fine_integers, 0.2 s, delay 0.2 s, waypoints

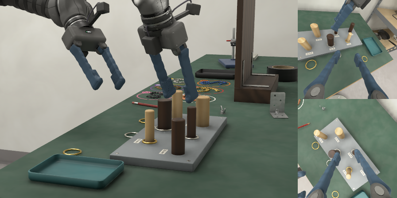R 646 -465 118, 29 26 -92, 65 -76 0, 51. L 486 -382 128, 42 -63 -65, -76 -64 13, 50. Camera 533 -1522 332, 4 98 -21, 100 -4 0
64584,-46534,11809,-27649,-10208,-5577,5059,48572,-38231,12847,22950,-9936,9686,5018

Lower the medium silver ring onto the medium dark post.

58764,-42274,11809,-19433,-21875,-2808,5058,48577,-38152,12784,22952,-9935,9690,5018
